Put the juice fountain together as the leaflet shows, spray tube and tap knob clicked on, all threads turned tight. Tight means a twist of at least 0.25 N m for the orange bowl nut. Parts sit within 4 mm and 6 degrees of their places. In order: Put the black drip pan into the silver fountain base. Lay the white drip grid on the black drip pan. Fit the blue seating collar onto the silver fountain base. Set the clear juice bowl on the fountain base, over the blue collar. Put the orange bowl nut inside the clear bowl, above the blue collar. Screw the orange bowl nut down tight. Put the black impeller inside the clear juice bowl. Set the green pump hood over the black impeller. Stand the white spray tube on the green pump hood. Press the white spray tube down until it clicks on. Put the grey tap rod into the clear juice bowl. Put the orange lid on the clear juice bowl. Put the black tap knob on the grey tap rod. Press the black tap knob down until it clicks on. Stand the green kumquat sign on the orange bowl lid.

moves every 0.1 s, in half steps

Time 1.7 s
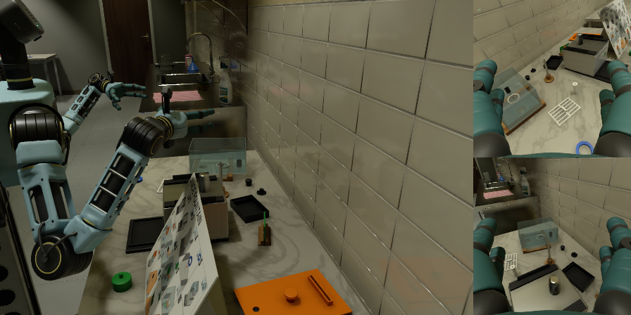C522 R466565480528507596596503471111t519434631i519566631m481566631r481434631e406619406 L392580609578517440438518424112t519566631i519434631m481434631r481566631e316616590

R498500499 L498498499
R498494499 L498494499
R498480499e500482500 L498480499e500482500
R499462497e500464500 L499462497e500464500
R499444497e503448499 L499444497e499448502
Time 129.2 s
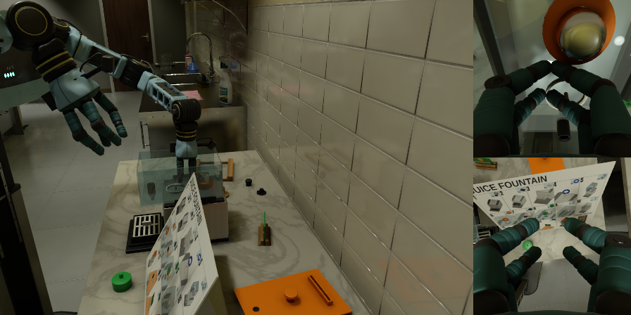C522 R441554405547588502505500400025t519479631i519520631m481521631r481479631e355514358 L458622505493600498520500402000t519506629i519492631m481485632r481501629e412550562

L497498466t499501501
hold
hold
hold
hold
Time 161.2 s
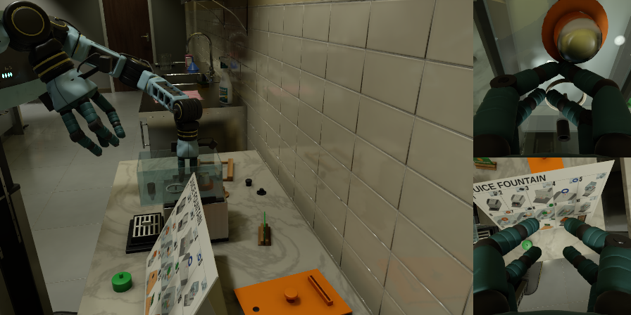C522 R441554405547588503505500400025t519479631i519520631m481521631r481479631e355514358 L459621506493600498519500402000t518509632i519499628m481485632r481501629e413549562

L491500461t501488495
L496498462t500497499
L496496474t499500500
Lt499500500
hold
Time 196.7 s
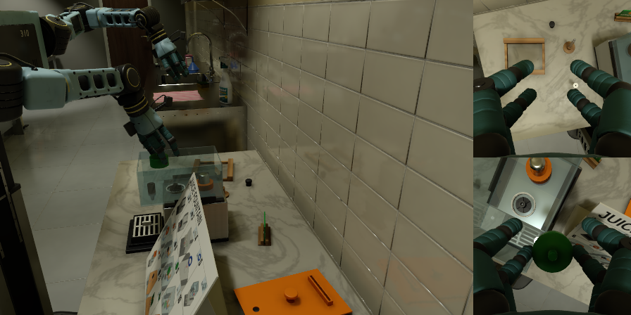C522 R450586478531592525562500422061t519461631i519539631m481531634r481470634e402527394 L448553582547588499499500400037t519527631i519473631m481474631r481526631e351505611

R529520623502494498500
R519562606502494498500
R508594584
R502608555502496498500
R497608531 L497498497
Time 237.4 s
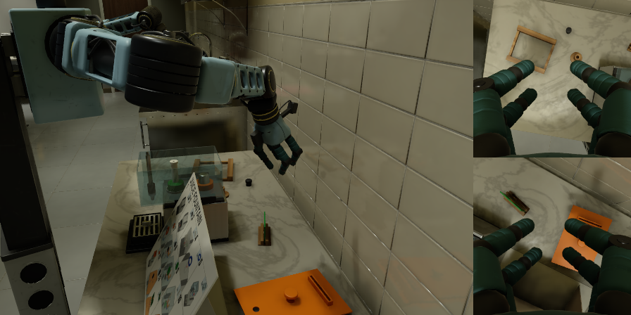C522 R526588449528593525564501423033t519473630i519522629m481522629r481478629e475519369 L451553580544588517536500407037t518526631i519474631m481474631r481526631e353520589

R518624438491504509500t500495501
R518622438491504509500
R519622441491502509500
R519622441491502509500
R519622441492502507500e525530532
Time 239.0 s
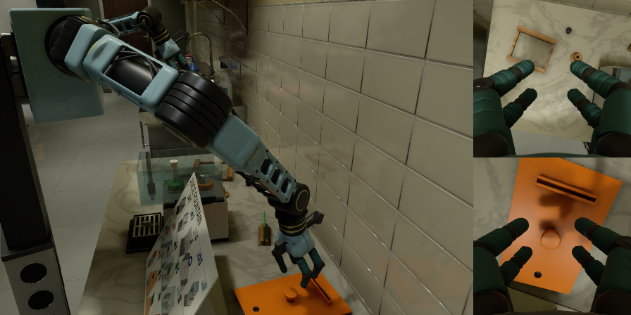C522 R535643422517598513560500420047t519468631i519531631m481532631r481468631e483535382 L451553580544588517536500407037t518526631i519474631m481474631r481526631e353520589

hold
R498498504
hold
hold
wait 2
R496516498
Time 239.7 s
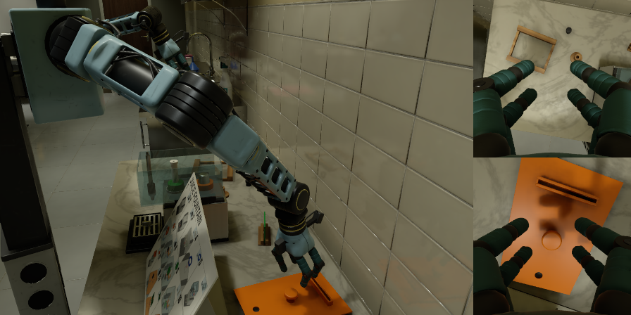C522 R535643422517598513560500420047t519468631i519531631m481532631r481468631e483535382 L451553580544588517536500407037t518526631i519474631m481474631r481526631e353520589

R495532497
R493548497
R495552497
R496550498
R498542499
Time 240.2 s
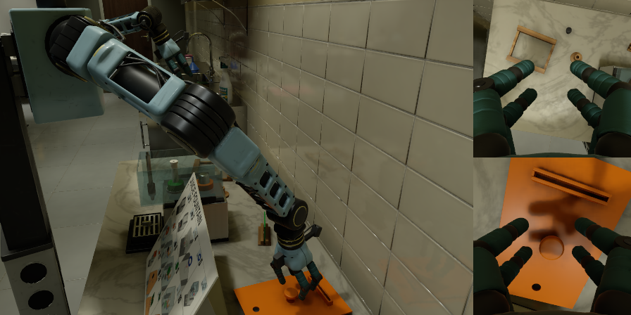C522 R535653422516598513560500420047t519468631i519531631m481532631r481468631e484540386 L451553580544588517536500407037t518526631i519474631m481474631r481526631e353520589

R498526499
hold
hold
R498500499
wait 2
Rm500486500r500513500
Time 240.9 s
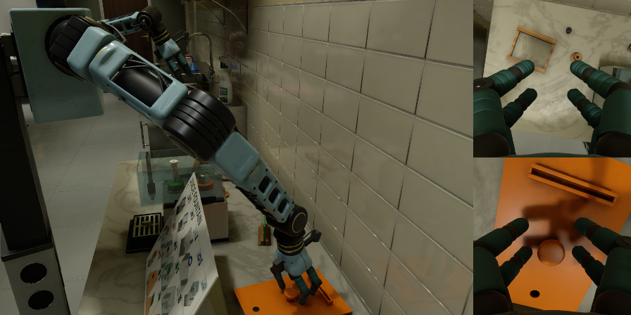C522 R535656422517598513560500420047t519468631i519531631m481532631r481468631e484543388 L451553580544588517536500407037t518526631i519474631m481474631r481526631e353520589

Rm500487500
Rm500487500r500513500
Rm500486499r500513499
Rm500486498r500513499
Rm500485497r500514498
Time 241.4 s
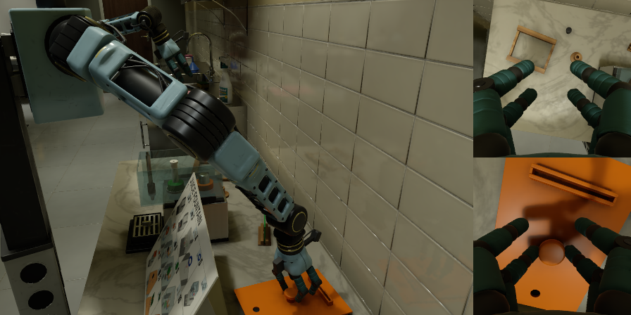C522 R535655422517598513560500420047t519468631i519531631m481521633r481478633e484542388 L451553580544588517536500407037t518526631i519474631m481474631r481526631e353520589

Rr500515497
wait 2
R498484499
R497464501
R497434507
R493410519
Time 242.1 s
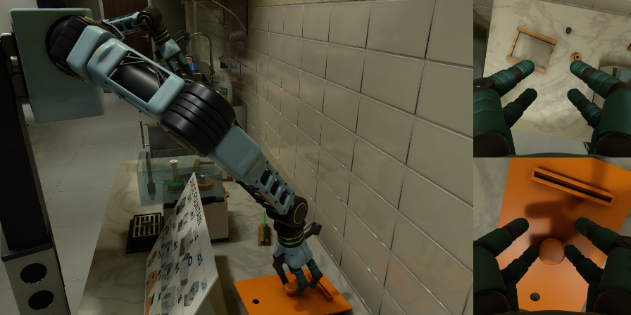C522 R535649423517598513560500420047t519468631i519531631m481521633r481478634e484539385 L451553580544588517536500407037t518526631i519474631m481474631r481526631e353520589

R492392536
R489384552
R486384562
R485386570499496502500
R483388574499492502500
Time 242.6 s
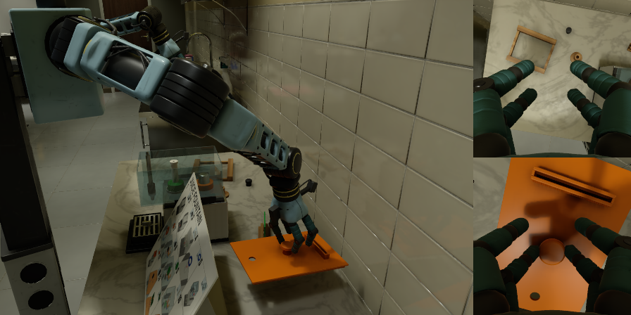C522 R532626434517598512561500421047t519468631i519531631m481521633r481478634e482529378 L451553580544588517536500407037t518526631i519474631m481474631r481526631e353520589

R478390576499488502500e508470502
R472392578501484503500
R468394578501482503500
R462394577499480502500
R458396575499480502500
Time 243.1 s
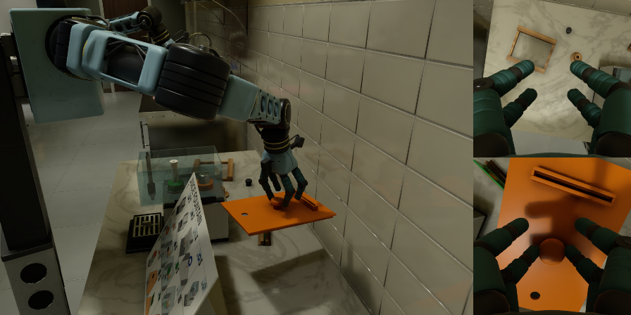C522 R527604450515598514570500428047t519468631i519531631m481521633r481478634e484524378 L451553580544588517536500407037t518526631i519474631m481474631r481526631e353520589

R451398572500478500500
R443400570500478500500
R434404566500478500500
R426408563501480503500
R415414559501480503500
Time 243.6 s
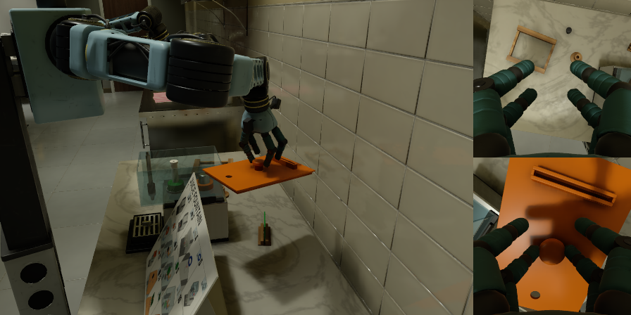C522 R516586463513598516579500438047t519468631i519531631m481521633r481478634e486521381 L451553580544588517536500407037t518526631i519474631m481474631r481526631e353520589

R406422553502480501500
R401432546500482500500e518480524
R401444537500486500500
R417460525499490502500
R437474517
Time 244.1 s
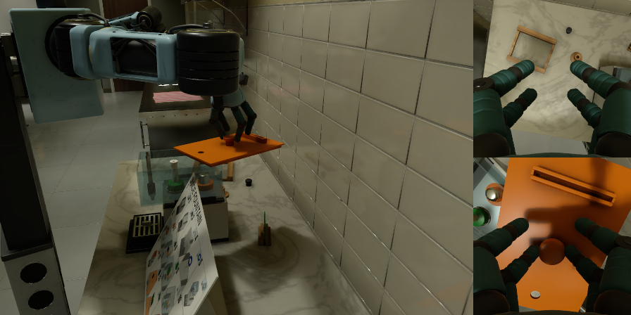C522 R496572472511598518586499448047t519468631i519531631m481521633r481478634e489517386 L451553581544588517536500407037t518526631i519474631m481474631r481526631e353520589

R463486509
hold
hold
hold
R496498498500498500500
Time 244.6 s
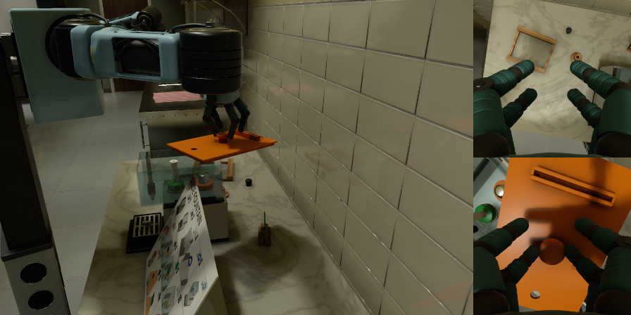C522 R493571473510598518586500449047t519468631i519531631m481521633r481478634e490517387 L451553581544588517536500407037t518526631i519474631m481474631r481526631e353520589

hold
hold
B500502497
B500509489
R498498499 B500519476
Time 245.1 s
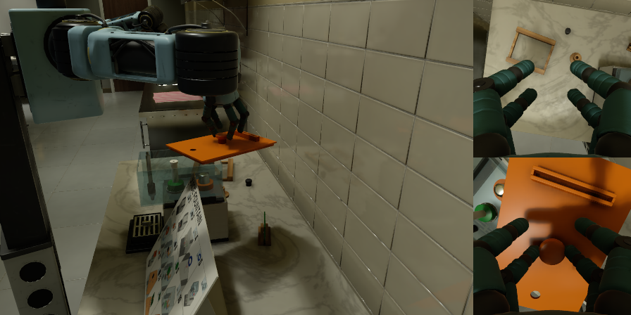C522 R492571472511598518585500448047t519468631i519531631m481521634r481478634e488517387 L453553580544588516533500406037t518526631i519474631m481474631r481526631e354520590

B501528463
B501537453
B502544444
B503550435
B503555429
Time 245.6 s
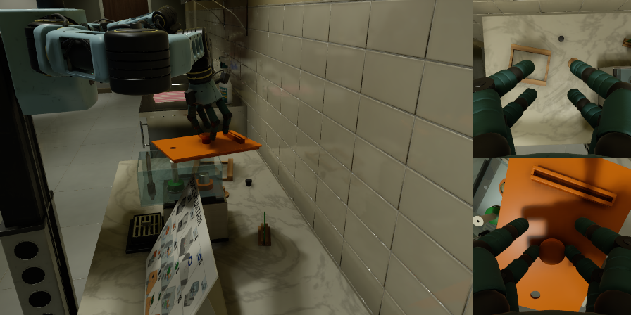C522 R481571471514598515573500431047t519468631i519531631m481521633r481478634e463517388 L465553585547588506513500401037t518526631i519474631m481474631r481526631e370520612

B503558426
B504559424
B504558424
B503556427
B503552433
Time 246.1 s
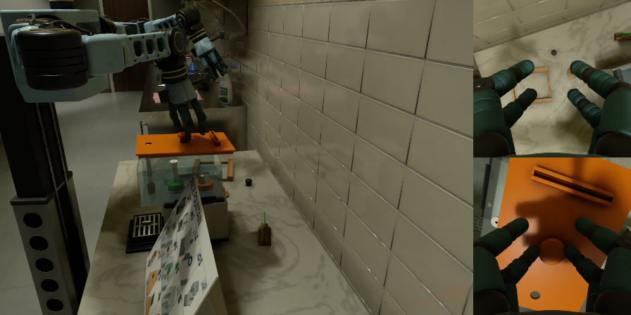C522 R468571473518598510550500414047t519468631i519531631m481521633r481478634e426517397 L484553587547588493485500401037t518526631i519474631m481474631r481526631e400520639

B503547440
B502540448
B501532458
B501523469
B500514482
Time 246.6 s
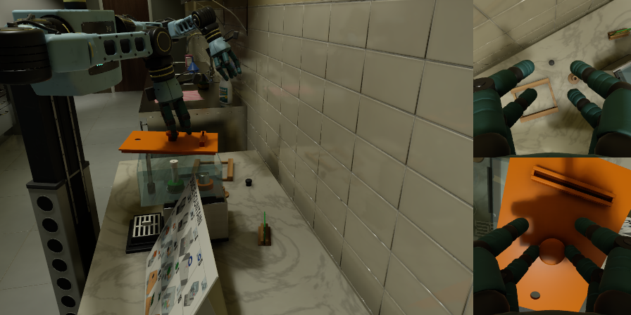C522 R461571476519598507536500407047t519468631i519531631m481521633r481478634e405517409 L495553586545588485469500405037t518526631i519474631m481474631r481526631e424520652

hold
hold
hold
hold
hold
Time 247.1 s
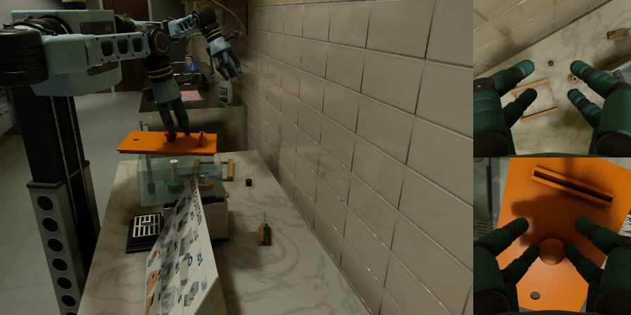C522 R460571475519598507535500406047t519468631i519531631m481521633r481478634e404517410 L495553584545588485469500405037t518526631i519474631m481474631r481526631e425520652

hold
hold
hold
hold
R498498517500498500500
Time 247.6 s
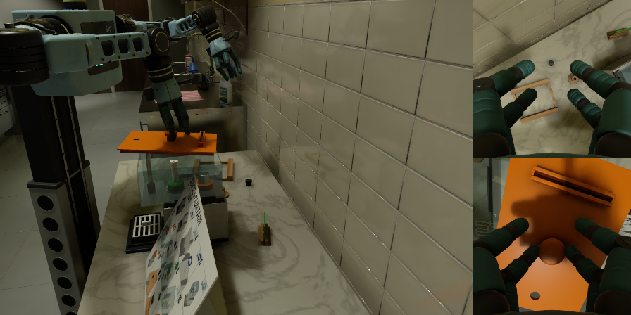C522 R460571475519598507535500406047t519468631i519531631m481521633r481478634e404517410 L495553585545588485469500405037t518526631i519474631m481474631r481526631e425520652

R502500541500496500500
R502508574500490500500
R500520599500484500500
R496540608500480500500
R492554603502478500500
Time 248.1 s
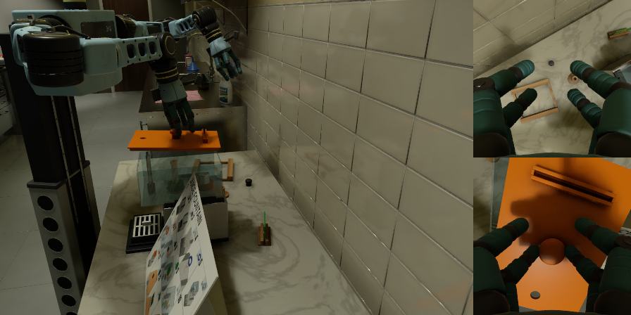C522 R461574490518598508542500409047t519468631i519531631m481521633r481478634e417519417 L495553585545588485469500405037t518526631i519474631m481474631r481526631e425520652

R488554579501482498500
R489544554
R491526529502494500500
hold
hold
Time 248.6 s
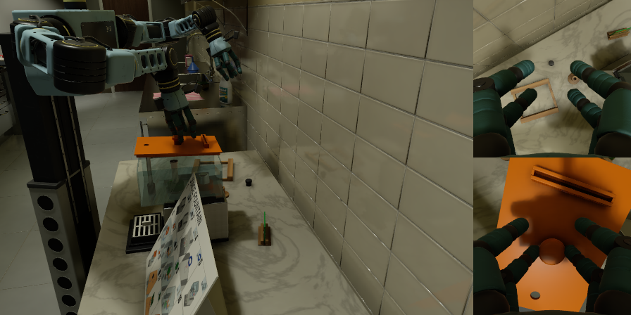C522 R459582502518598511550500413047t519468631i519531631m481521633r481478634e425524424 L495553585545588485469500405037t518526631i519474631m481474631r481526631e425520652

R498500499
hold
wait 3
R495498497
hold
hold
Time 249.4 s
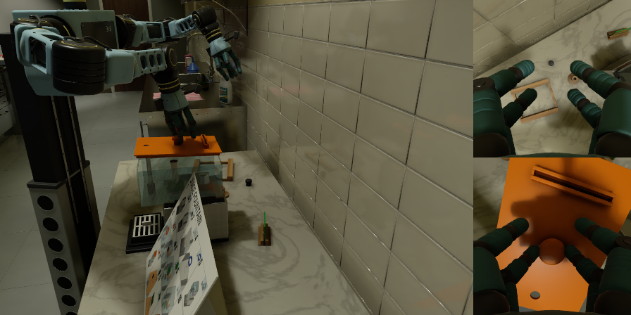C522 R459583501518598511550500413047t519468631i519531631m481521633r481478634e424524423 L495553585545588485469500405037t518526631i519474631m481474631r481526631e425520652

hold
R494504499500500490500
R492510502502500481500
R490516502502500483500
R492520502502500489500
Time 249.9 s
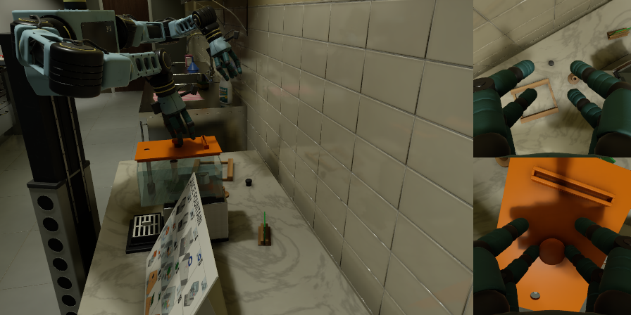C522 R459585502525596511550497413047t519468631i519531631m481521633r481478634e423525422 L495553585545588485469500405037t518526631i519474631m481474631r481526631e425520652

hold
hold
hold
hold
hold
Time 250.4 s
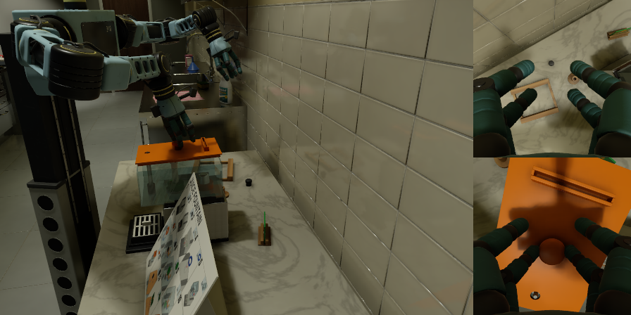C522 R459586502527596511550496413047t519468631i519531631m481521633r481478634e423526422 L495553585545588485469500405037t518526631i519474631m481474631r481526631e425520652

R498500499
R500502498
R500506498
R500510500
R498512500e502500501
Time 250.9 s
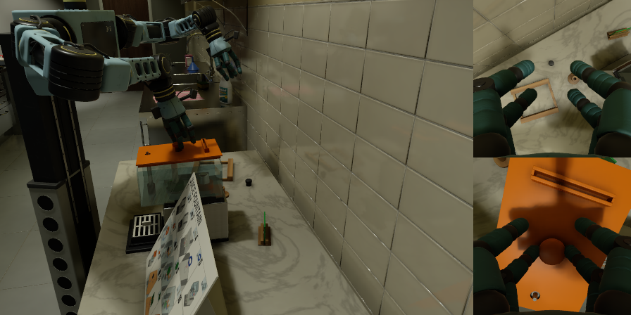C522 R459588502526596511550497413047t519468631i519531631m481521633r481478634e423526423 L495553585545588485469500405037t518526631i519474631m481474631r481526631e425520652

R500510498e503498503
R501506496
R505502495
R503504495
R500508498
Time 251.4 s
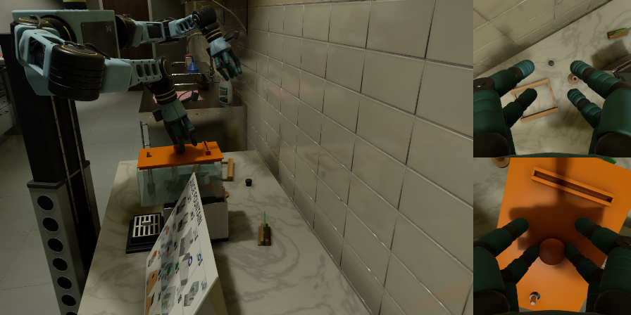C522 R460589501526596511550497413047t519468631i519531631m481521633r481478634e423526423 L495553585545588485469500405037t518526631i519474631m481474631r481526631e425520652

R492508502
R489504505
R488504503502500500500
R492506500504502501500
R497508497506502501500
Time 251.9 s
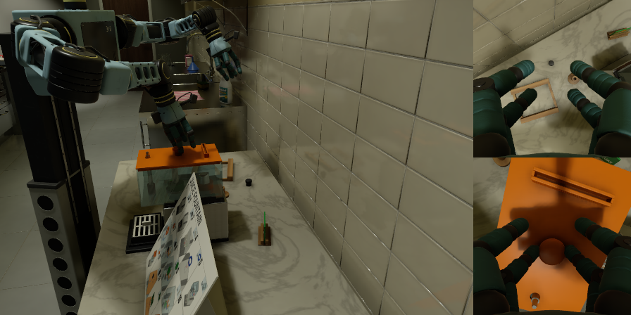C522 R459591502526596513549498413047t519468631i519531631m481521633r481478634e423527423 L495553585545588485469500405037t518526631i519474631m481474631r481526631e425520652

R501508494509500502500
R501506494
hold
hold
hold
R498502500m500489497r500511497
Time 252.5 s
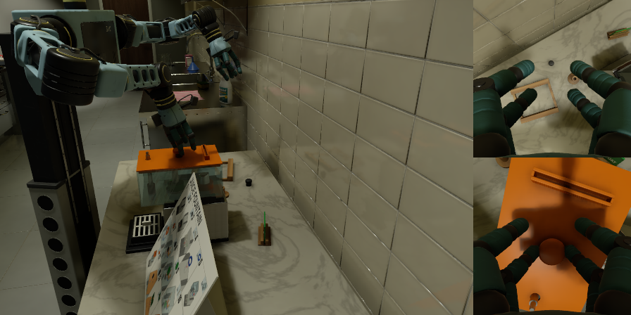C522 R459592501525595516550501413047t519468631i519531631m481521634r481478634e420528421 L495553585545588485469500405037t518526631i519474631m481474631r481526631e425520652

Rm500496499r500504499
Rt500499500i500501500m500501500r500499500
Rt500496500i500504500m500503500r500497500
Rt500494500i500506500m500505499r500495499
Rt500494500i500506500m500518497r500482497
R498498499t500499500i500502500m500514497r500486497
Rt500502500i500499500m500508498r500492498
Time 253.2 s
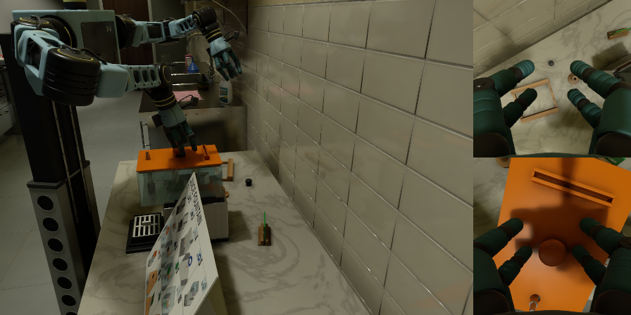C522 R459592501525595516550501413058t519462631i519537631m481535632r481465632e421528421 L495553585545588485469500405037t518526631i519474631m481474631r481526631e425520652

Rr500499499
Rm500499500r500502500
Rm500499500
hold
Rm500499500
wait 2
R498484499 L500516498t500503500i500497500m500496500r500503500
R500468498 L505536497
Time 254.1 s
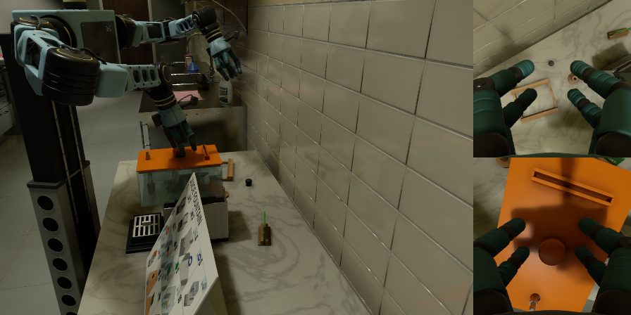C522 R459592501526595516550501413055t519464631i519535631m481536631r481465631e421528421 L495553585545588485469500405037t518527631i519473631m481474631r481527631e425520652

R503450487501504498500 L511566495
R510438473501508496500 L517590494500500502500
R518428446501514494500 L519610493
R525424426502520491500 L521620493500500502500
R531426406502528491500 L521626493500500502500
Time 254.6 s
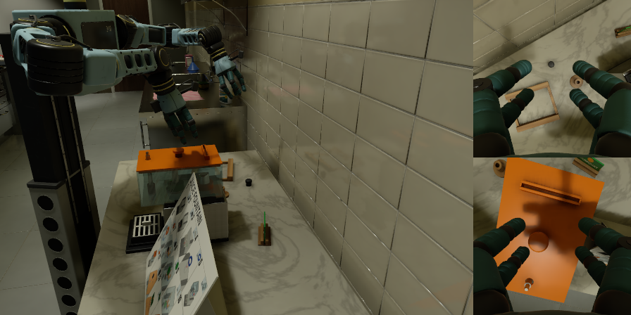C522 R462579494530594515543500410055t519464631i519535631m481536631r481465631e415522416 L499572584543589486469500405042t518529631i519471631m481470631r481529631e427525651

R534428397503532489500 L523628492
R535432392503534487500 L523630492502500501500
R535434392503534487500 L523630492502500501500
R534436393501534487500 L523630492
R533436391501532487500 L523630492500502502500
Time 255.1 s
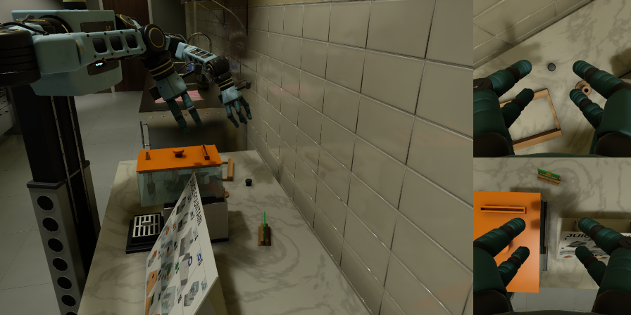C522 R470565472540591509521500402054t519464631i519535631m481536631r481465631e399517408 L505599582542590486469500405042t518529631i519471631m481470631r481529631e431535646

R532438395502530489500 L523628494500502502500
R528444403502526491500 L523628494500500502500e528550454
R520456421501518494500 L523628494500500502500
R513470443499512494500 L525628494502500501500
R506482468 L523622494
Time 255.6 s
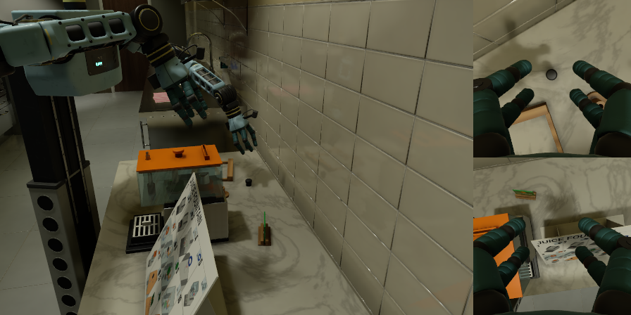C522 R476554453547588503505501400054t519464631i519535631m481536631r481465631e389515406 L510626581539591486468500405042t518529631i519471631m481470631r481529631e436546636

L521612495
L516590496500500500500
R498498500500500500500 L510564498
L506536499
hold
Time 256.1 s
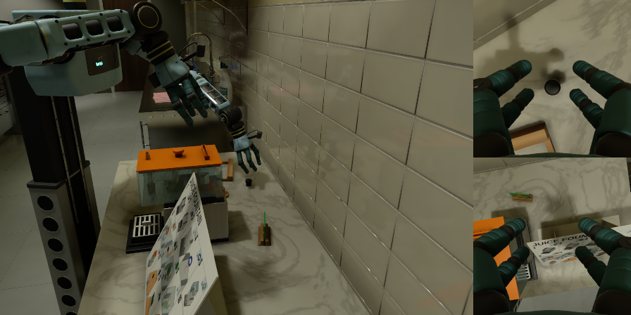C522 R476553451547588502503500400054t519464631i519535631m481536631r481465631e388515406 L514644580538591487468500405042t518529631i519471631m481470631r481529631e439554626

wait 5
R499500502
hold
hold
hold
R497498503 L496514501
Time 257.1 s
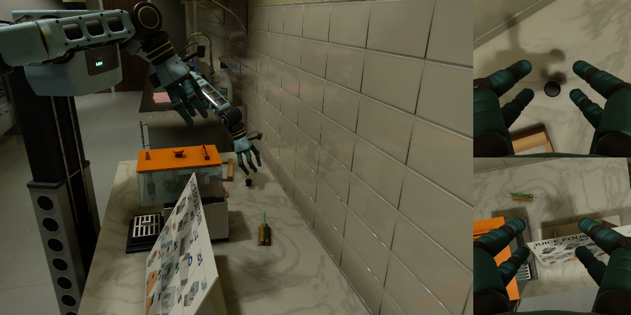C522 R477553451547588502504500400054t519464631i519535631m481536631r481465631e389515406 L514645580539591487468500405042t518529631i519471631m481470631r481529631e439555625

L494532501
L494548499
L494554501502500500500
L496550501
L496542501
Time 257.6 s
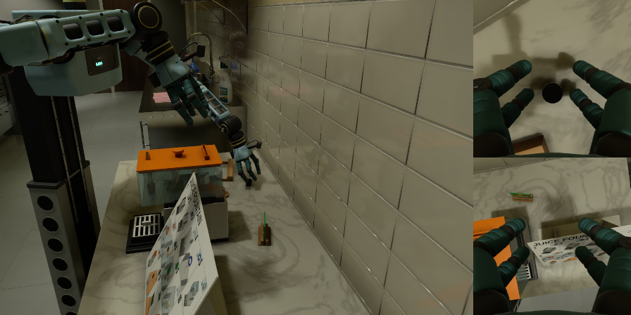C522 R476553452547588502504500400054t519464631i519535631m481536631r481465631e389515406 L514655580539591487468500405042t518529631i519471631m481470631r481529631e440559620

L496526501
L498512500500500500500
hold
L498500500
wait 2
Lm500512501r500488501
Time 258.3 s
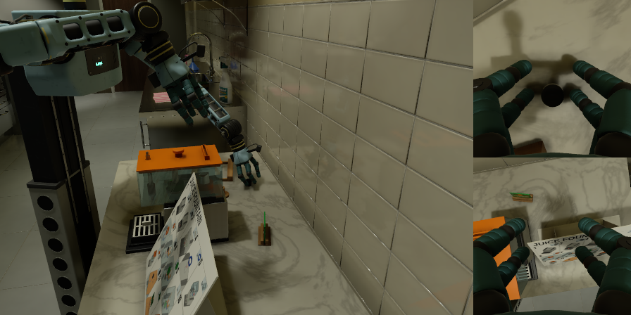C522 R476553452547588502504500400054t519464631i519535631m481536631r481465631e389515406 L513658580538591487468500405042t518529631i519471631m481471631r481529631e440560617

Lm500513500r500487500
Lm500513499r500487499
Lm500515498r500486498
Lm500515497r500485497
hold
hold
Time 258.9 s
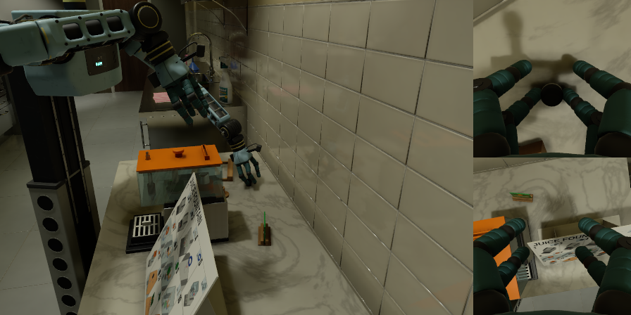C522 R476553451547588502504500400054t519464631i519535631m481536631r481465631e389515406 L513657580538591487468500405042t518529631i519471631m481481633r481519633e440560618

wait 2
L498482500
L493464498500502500500
L480438486500508500500
L463420474500516500500
L446410458500522500500
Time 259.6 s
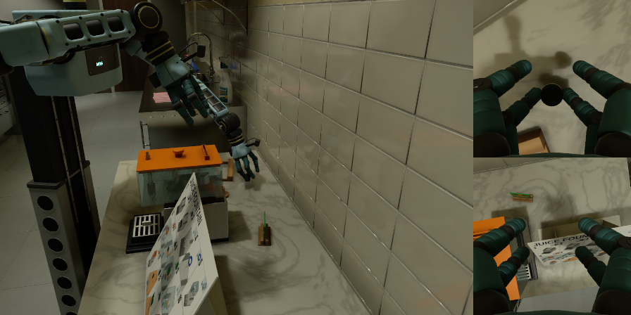C522 R477553452547588502504500400054t519464631i519535631m481536631r481465631e389515406 L511649578538591486464501407042t518529631i519471631m481481633r481519633e439556624

L433408444498528500500
L424412434498532500500
L421416429498532500500
L423422428500530500500
L428430433500526502500
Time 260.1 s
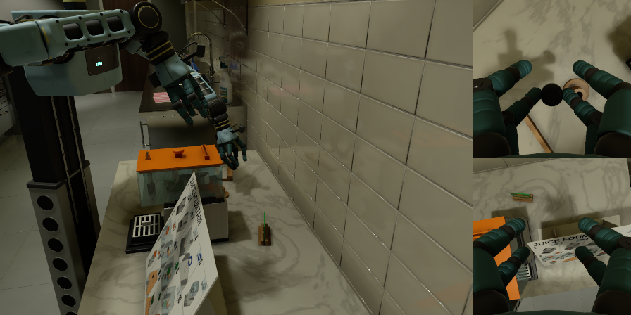C522 R476553452547588502504500400054t519464631i519535631m481536631r481465631e389515406 L496631565535591478446501416042t518529631i519471631m481481633r481519633e436550634

L440444447500520502500
L456460461499514502500
L472476478
L487488489498504500500
L495496497
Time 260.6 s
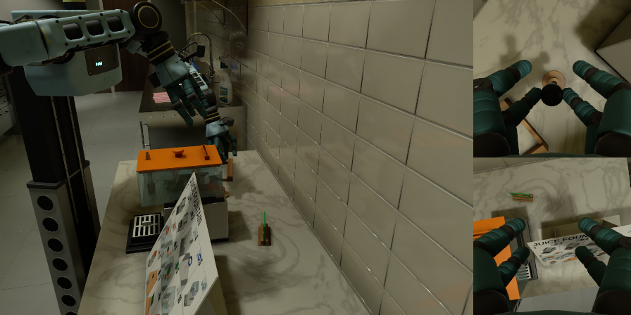C522 R476553451547588502504500400054t519464631i519535631m481536631r481465631e389515406 L488623557532591475438500421042t518529631i519471631m481481633r481519633e436548635

hold
hold
hold
B499497505
B497491513
B496483523
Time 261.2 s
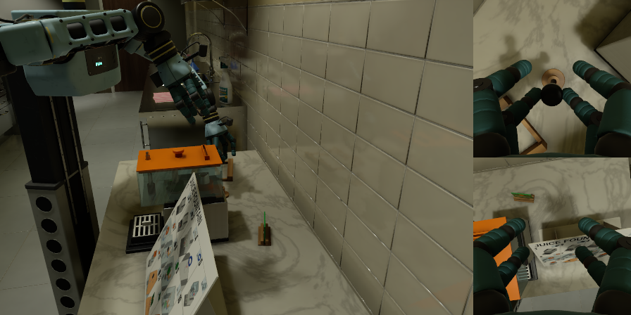C522 R477553453547588502505500400054t519464631i519535631m481536631r481465631e390515405 L487623558532591475439500421042t518529631i519471631m481481633r481519633e433548634

L495498497 B494477532
B492471541
B491465549
B491460557
B490455563
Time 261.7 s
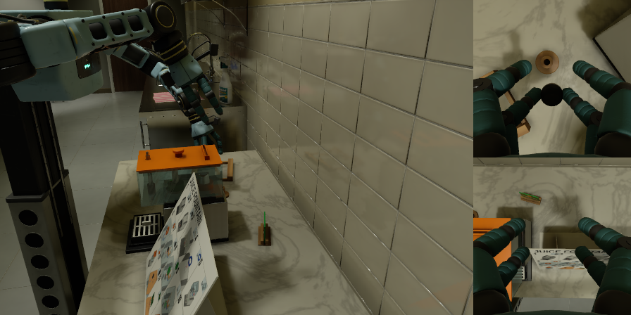C522 R484553455546588511524500403054t519464631i519535631m481536631r481465631e406515394 L474623561536591482455500410042t518529631i519471631m481481633r481519633e410548627

B489451569
B488448574
R498500496 B488446577
B488444579
B488443580
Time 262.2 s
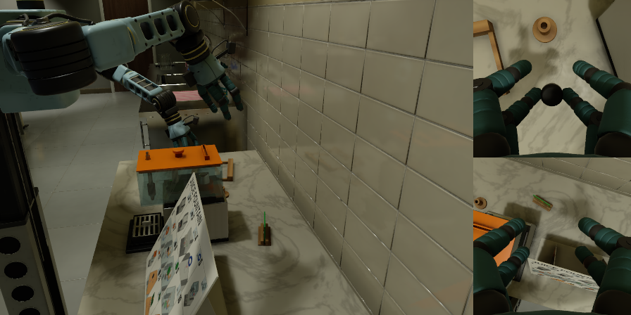C522 R494553462541588524551500414054t519464631i519535631m481536631r481465631e435515381 L454623560540591493483500401042t518529631i519471631m481481633r481519633e375549607

B488443581
B488443580
B488445577
B488448574
B489451570
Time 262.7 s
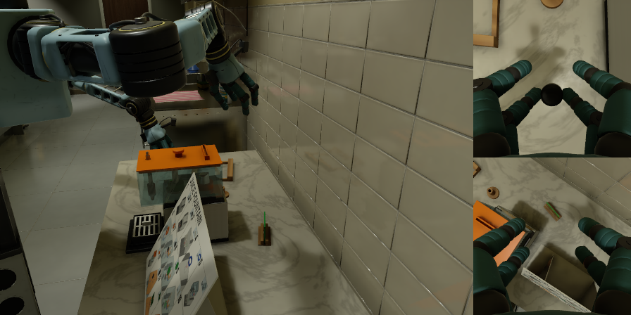C522 R501553472532588535574500432054t519464631i519535631m481536631r481465631e469515378 L434623554540591505512500401042t518529631i519471631m481481633r481519633e345549576

B490455564
B490459557
B491464551
B492470543
B494477534
